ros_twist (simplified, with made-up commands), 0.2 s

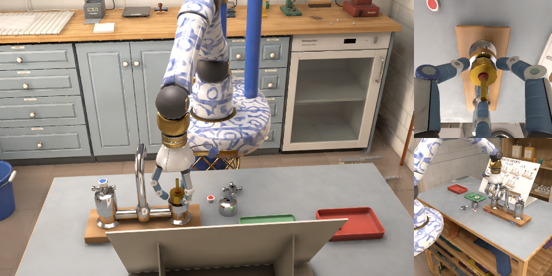R 542 -125 944, 1 0 -100, 88 -48 1, 45, tips 0 -31 147, 27 15 146, -27 15 146. Base. Camera 1412 -102 1616, -86 5 -51, 6 100 -1

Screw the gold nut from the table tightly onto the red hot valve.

twist: {linear: {x: 0.002, y: 0.001, z: -0.001}, angular: {x: -0.02, y: 0.00, z: 2.05}}
gripper: {position: 0.046}
thumb: {thumb_x: 0.000, thumb_y: 0.000, thumb_z: 0.000}
index: {index_x: 0.000, index_y: 0.000, index_z: 0.000}
middle: {middle_x: 0.000, middle_y: 0.000, middle_z: 0.000}
cmd_vel: {linear: {x: 0.000, y: 0.000}, angular: {z: 0.00}}
